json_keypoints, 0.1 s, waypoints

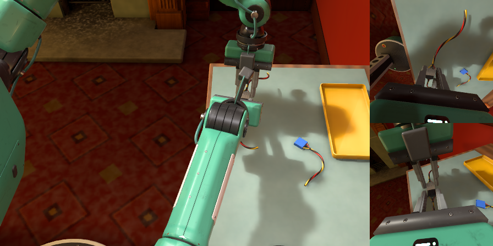R 567 375 98, 18 82 -55, 98 -21 0, 24. L 575 416 98, -4 -26 -97, 98 -18 0, 25. Camera 536 -304 789, -11 65 -75, 99 10 -6
{"right": {"points": [545.0, 277.0, 163.8, 545.0, 379.9, 98.2, 588.3, 370.5, 98.4]}, "left": {"points": [579.7, 446.6, 213.4, 596.7, 411.7, 97.7, 552.6, 419.7, 97.5]}}

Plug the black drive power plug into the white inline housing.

{"right": {"points": [545.4, 287.2, 163.8, 557.2, 388.4, 99.7, 576.7, 384.3, 99.8]}, "left": {"points": [577.8, 438.3, 213.1, 581.4, 402.8, 98.1, 561.6, 406.4, 98.1]}}
